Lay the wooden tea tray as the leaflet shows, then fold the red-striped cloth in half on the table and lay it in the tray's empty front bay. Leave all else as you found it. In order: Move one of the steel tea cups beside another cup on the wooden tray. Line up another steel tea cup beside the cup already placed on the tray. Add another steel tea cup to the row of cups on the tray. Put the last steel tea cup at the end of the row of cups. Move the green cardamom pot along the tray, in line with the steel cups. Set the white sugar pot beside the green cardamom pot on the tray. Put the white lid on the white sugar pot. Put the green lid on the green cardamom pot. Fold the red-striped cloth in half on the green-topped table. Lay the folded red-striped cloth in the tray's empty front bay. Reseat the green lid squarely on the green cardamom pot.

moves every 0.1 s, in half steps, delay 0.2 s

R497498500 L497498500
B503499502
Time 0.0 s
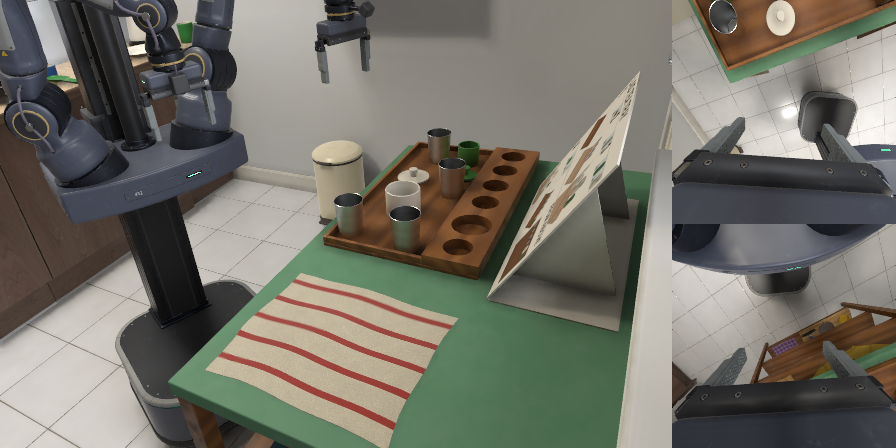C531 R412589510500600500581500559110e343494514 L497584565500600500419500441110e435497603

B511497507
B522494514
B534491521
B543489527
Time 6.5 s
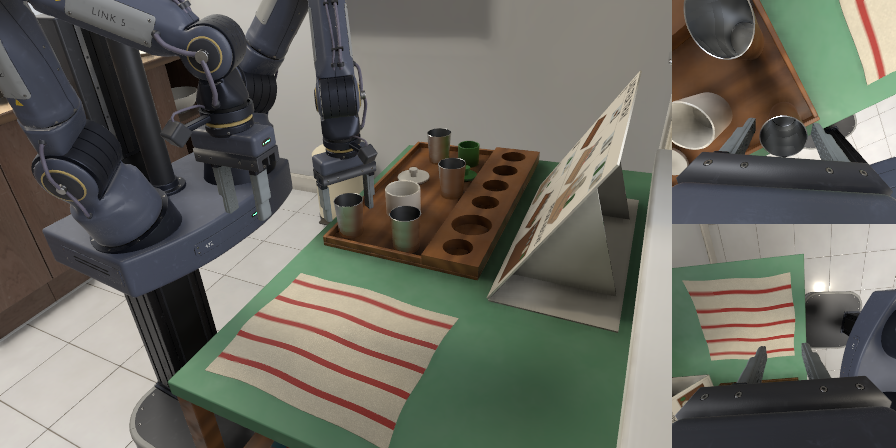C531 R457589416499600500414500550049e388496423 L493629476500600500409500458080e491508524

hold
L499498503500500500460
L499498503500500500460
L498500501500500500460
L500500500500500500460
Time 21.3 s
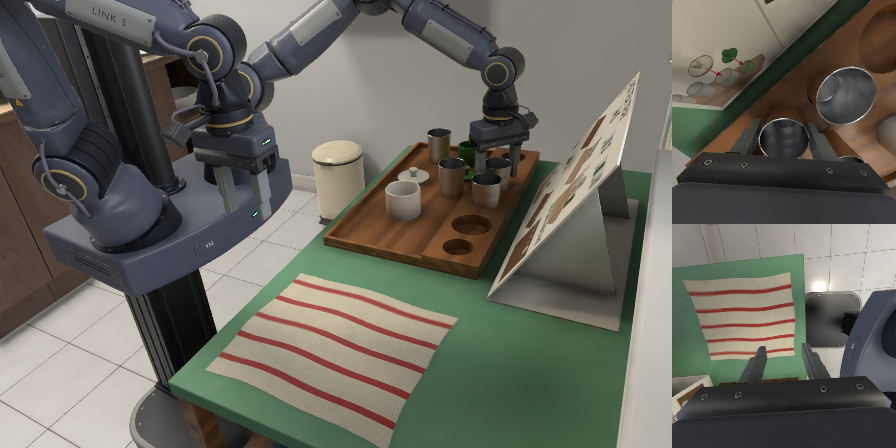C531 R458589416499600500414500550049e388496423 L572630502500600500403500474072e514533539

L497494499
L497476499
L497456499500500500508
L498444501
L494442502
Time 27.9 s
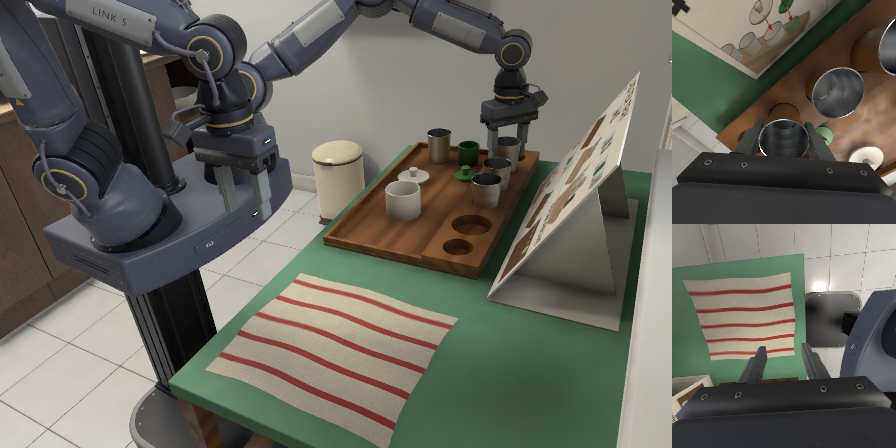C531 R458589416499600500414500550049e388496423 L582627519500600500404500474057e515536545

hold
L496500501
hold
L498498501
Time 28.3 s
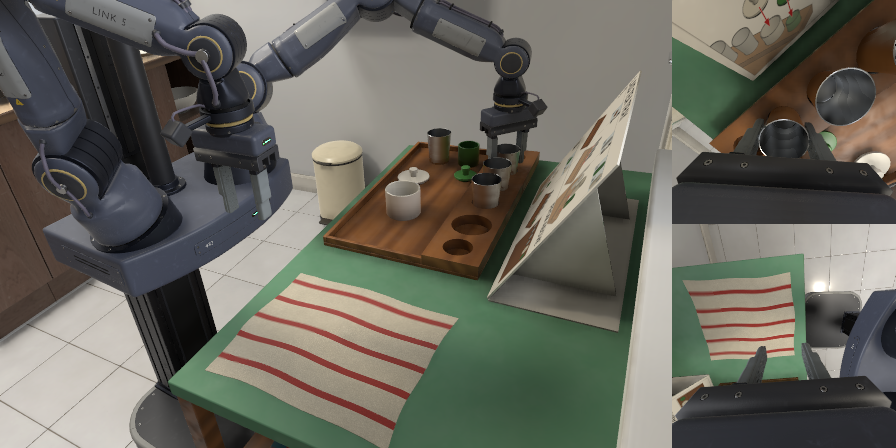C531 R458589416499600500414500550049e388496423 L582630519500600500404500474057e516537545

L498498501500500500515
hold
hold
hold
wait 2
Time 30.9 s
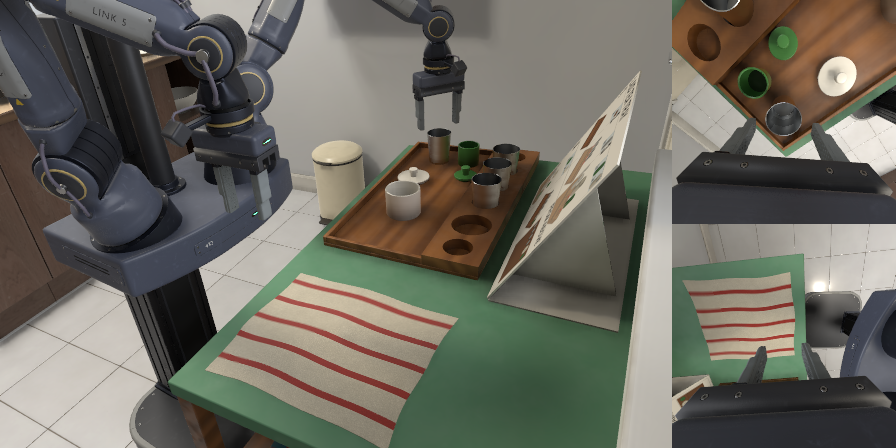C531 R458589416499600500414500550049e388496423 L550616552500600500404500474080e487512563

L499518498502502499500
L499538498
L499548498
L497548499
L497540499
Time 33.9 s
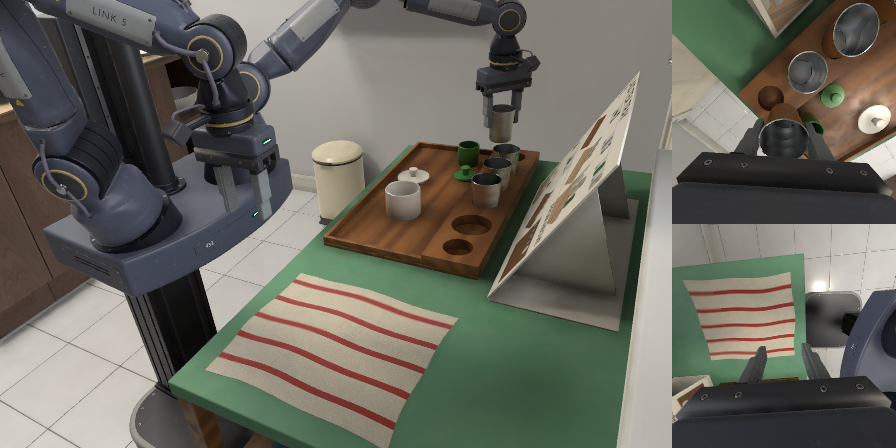C531 R458589416499600500414500550049e388496423 L587616537499600500403499474056e513536552

L509514497
hold
hold
hold
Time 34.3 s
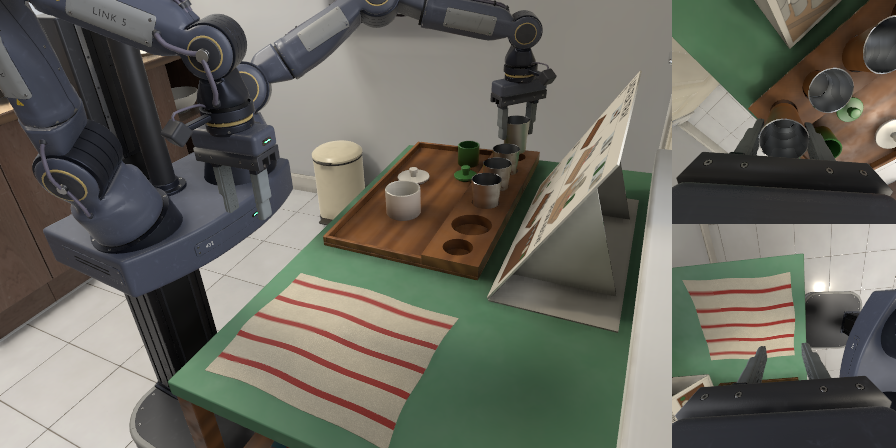C531 R458589416499600500414500550049e387496423 L591620535500600500403500474056e517541549

hold
L496514500
L496528501
L496534501
L498528501500500500500
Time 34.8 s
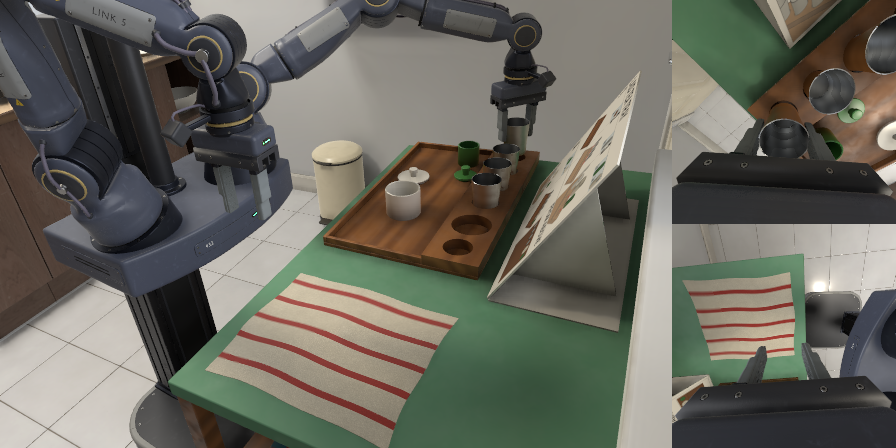C531 R458589416499600500414500550049e388496423 L591624535500600500403500475056e517542550

L498524501
L498518501
hold
hold
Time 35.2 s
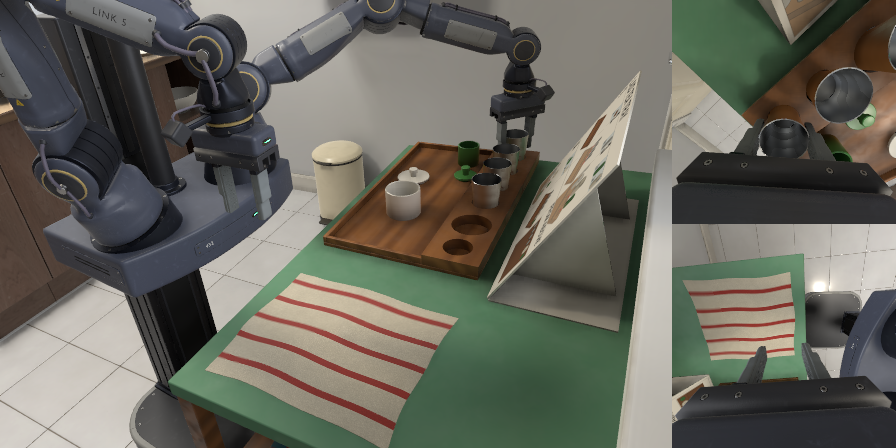C531 R458589416499600500414500550049e388496423 L591630536500600500403500475056e518545549

hold
L497498499500500500516
hold
hold
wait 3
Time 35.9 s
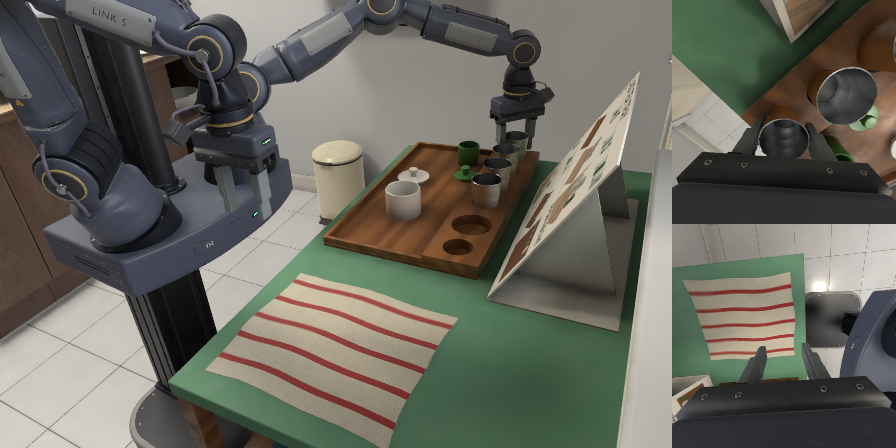C531 R458589416499600500414500550049e388496423 L591630535500600500403500475072e518545549

L498484501
L498460501
L496440500
L492432501
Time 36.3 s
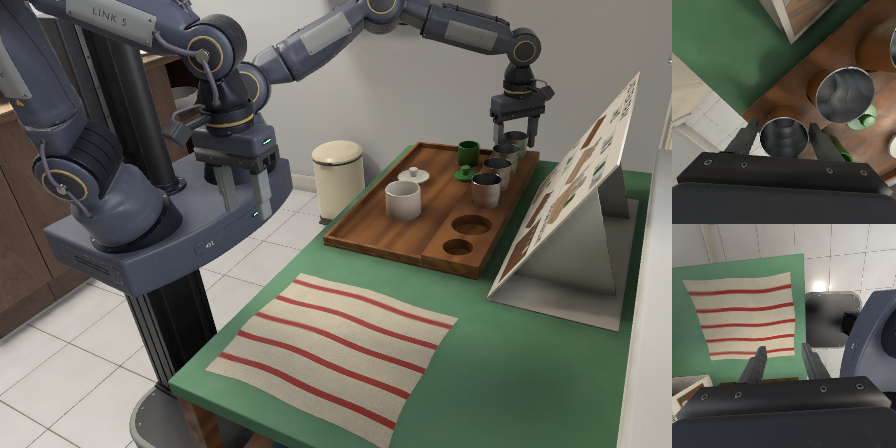C531 R458589416499600500414500550049e388496423 L591626536500600500403500474072e518544549

L479438506
L462452512
L439472520
L420492525
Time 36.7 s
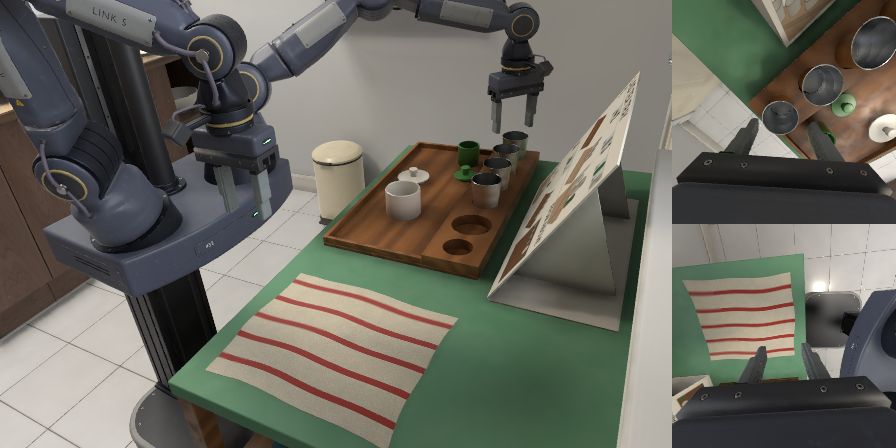C531 R458589416499600500414499550049e388496423 L587614537500600500403500474072e513535551

L414512527
L424532524
L449540517e481488524
L472538510
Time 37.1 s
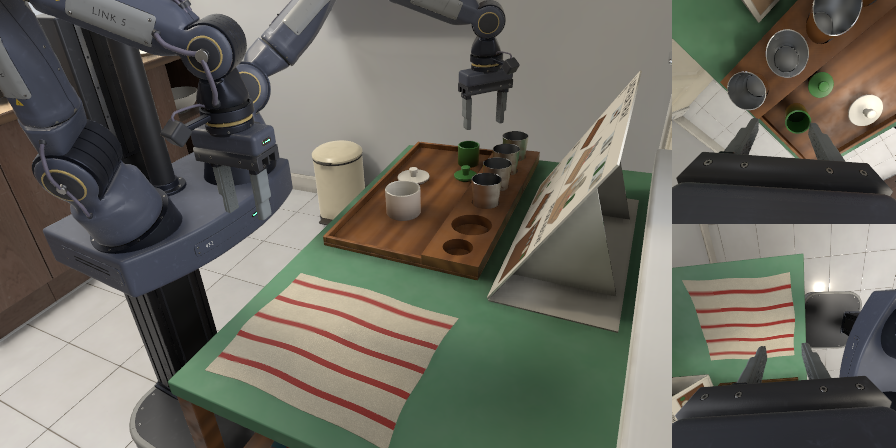C531 R457589416499600500414500550049e388496423 L571617542500600500403500475072e502523558

L488524502
L494510500
hold
hold
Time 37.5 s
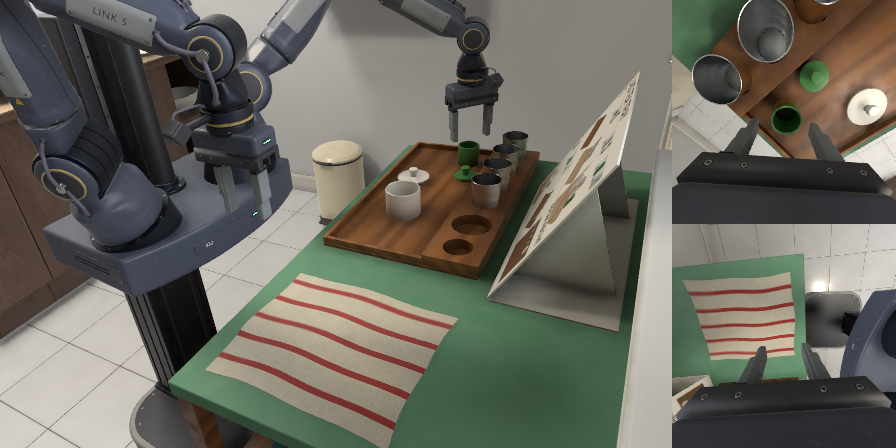C531 R458589416499600500414499550049e388496423 L567623544500600500403500474072e502523560

hold
hold
L495520498
L494540496
L494542496
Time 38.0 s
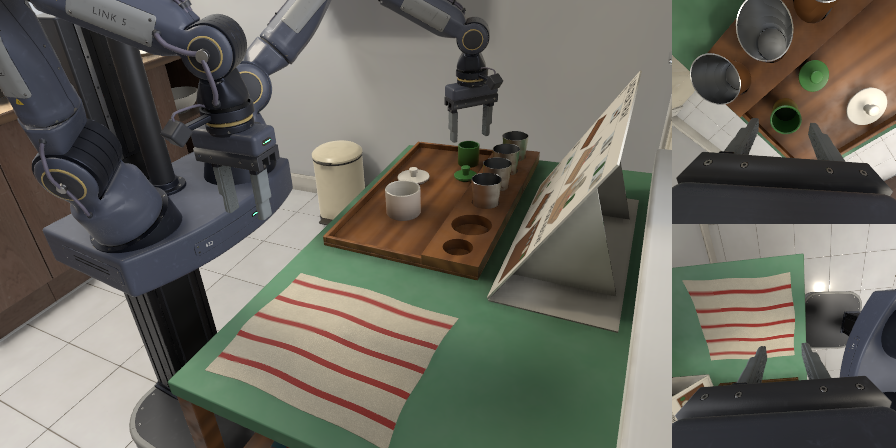C531 R458589416499600500414500550049e388496423 L567624544500600500403500474072e502524560

L497530499
L498514501
L498502501
hold
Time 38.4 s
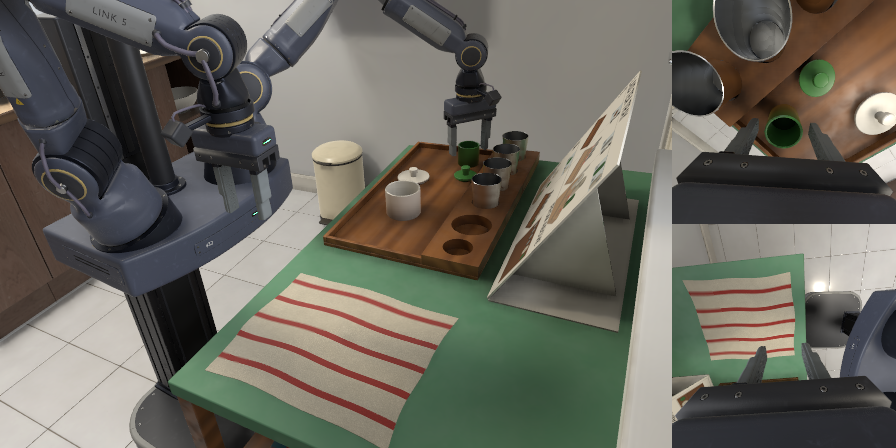C531 R458589416499600500414500550049e388496423 L567631543500600500403500475072e505527560

L497498499499500498460
L497498499499500498460
L498498501500500500460
hold
L497498499500500500460
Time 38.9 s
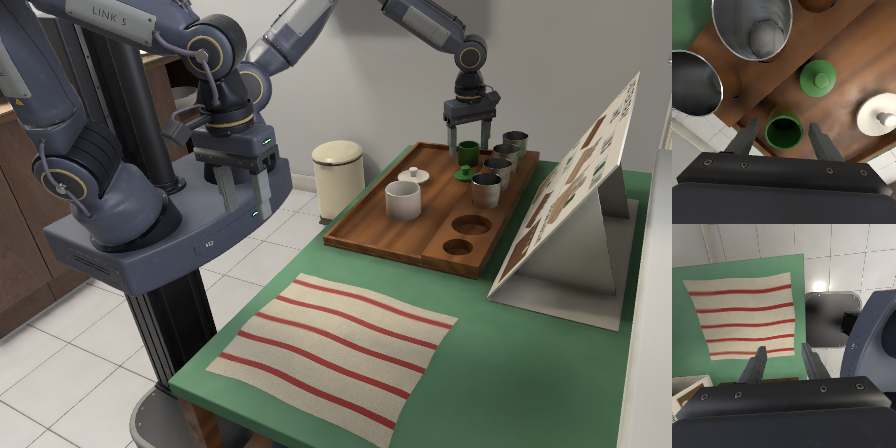C531 R458589416499600500414500550049e388496423 L567631543500600500403500475072e505527560

L497498499500500500460
L497498499500500500490
L498498501500500500490
L497494499500500500490
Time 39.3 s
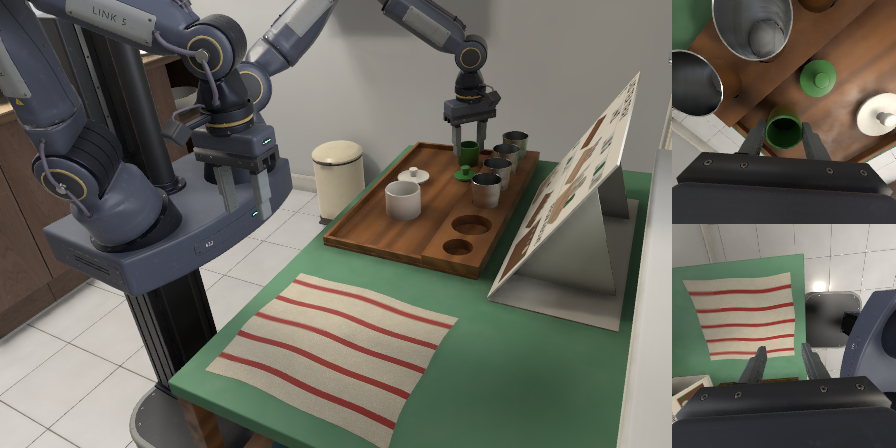C531 R458589416499600500414500550049e388496423 L567631543500600500403500474049e505527560

L497472497
L494446489
L489432470
L484430444
L478438423
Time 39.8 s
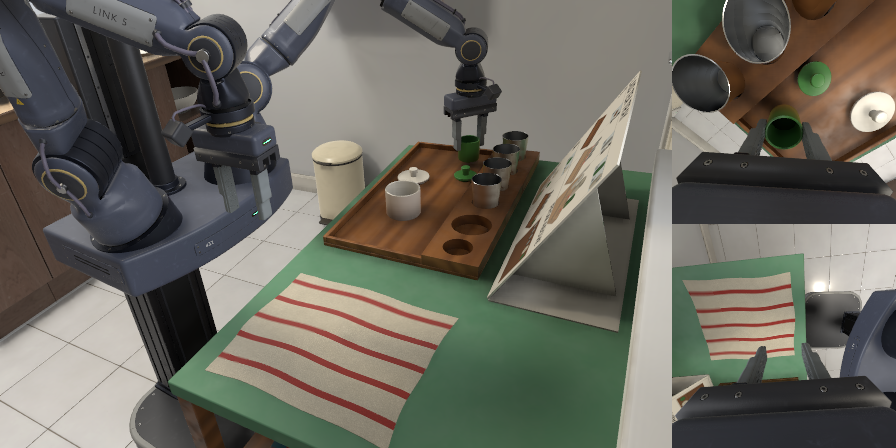C531 R458589416499600500414500550049e388496423 L566624542500600500403500474049e501522559

L473448410
L470460402
L471470398
L471480398
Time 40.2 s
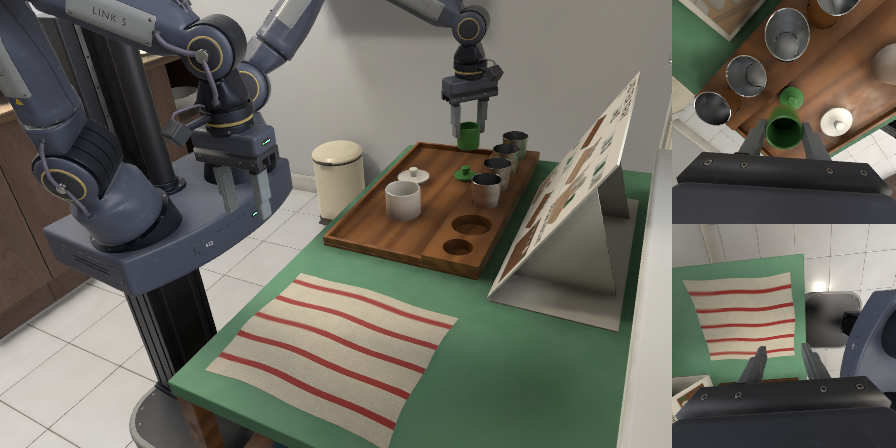C531 R458589416499600500414500550049e388496423 L561612524500600500403500474049e498516552

L471484398
L470488396
L469494394
L469498392e519514453
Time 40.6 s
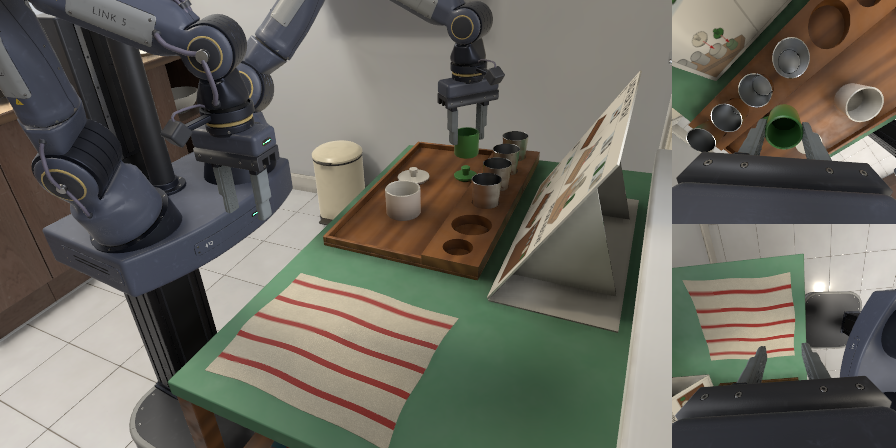C531 R458589416499600500414500550049e388496423 L555608502500600500403500474049e499515543

L469502392
L470508396
L471512398
L472518400
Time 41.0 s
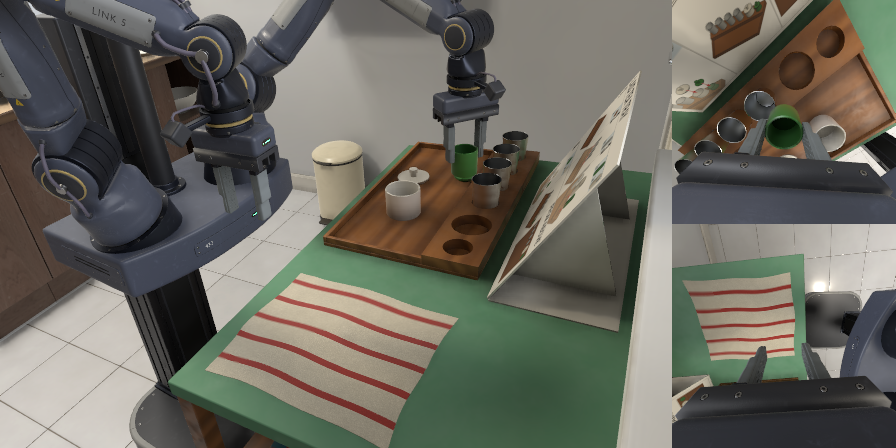C531 R458589416499600500414500550049e388496423 L549608478500600500403500474049e503518531

L472524400
L474536407
L477544421
L483542449
